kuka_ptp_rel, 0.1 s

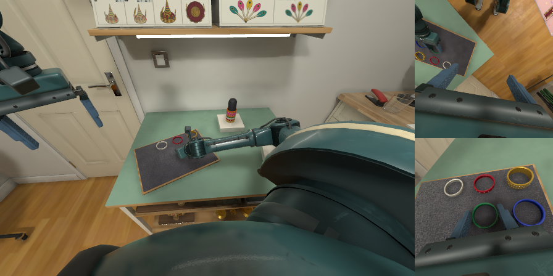R joints 47 52 -78 103 10 -54 -102, 549 -250 828, 74 -3 -67, -4 -100 0, 58. L joints 109 18 -87 80 -74 102 -115, 478 49 1150, 0 0 -100, 0 100 0, 110. Torso joints 419. Base. Head -38 43. Camera 94 -51 1353, 57 -45 -68, -62 -79 0

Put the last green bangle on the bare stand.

R: PTP_REL {A1 1.22, A2 0.99, A3 0.36, A4 1.62, A5 1.83, A6 -1.03, A7 -1.02}
R: GRIP(54.0)
